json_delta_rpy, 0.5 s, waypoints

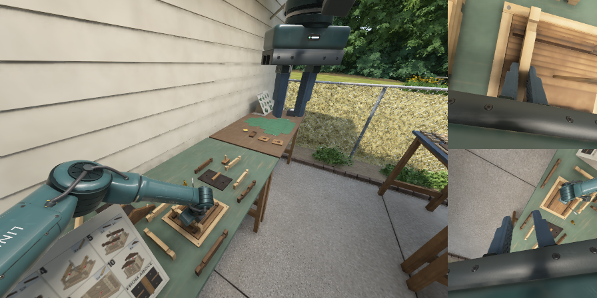R 383 -164 527, 0 0 -100, 0 100 0, 32. L 532 94 44, 33 38 -86, 76 -65 0, 13. Base. Head -7 30. Camera 119 -11 601, 86 -10 -50, -12 -99 0

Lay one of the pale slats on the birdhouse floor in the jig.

{"right": {"position": {"x": -0.1, "y": 0.0, "z": 0.0}}, "left": {"position": {"x": 0.2, "y": -0.3, "z": -4.3}, "rotation": {"roll": 0.0, "pitch": -0.1, "yaw": 0.0}, "grip": 0.00}, "base": {"forward": -0.3, "left": 0.0, "turn_left": 0.0}}
